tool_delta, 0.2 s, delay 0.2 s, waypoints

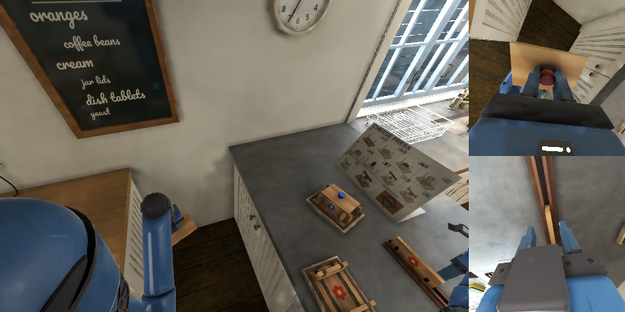R 710 711 222, -1 100 0, -95 -1 -33, 49. L -227 690 364, -3 97 22, 79 -11 60, 29. Base. Head 22 42. Camera 833, 0 67 74, 100 0 0

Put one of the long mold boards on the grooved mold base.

R501501500 L500500499500500500471 B549540501
